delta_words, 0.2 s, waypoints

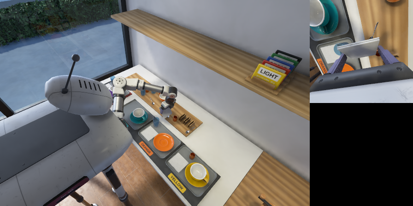R 98 958 849, -13 98 16, 76 0 65, 94. Base. Camera 1123, 1 72 69, 100 -1 0

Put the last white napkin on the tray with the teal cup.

R left 44 down 3 near 3 tipnear 7 ccw 1 tipright 6 close 1 B500500500
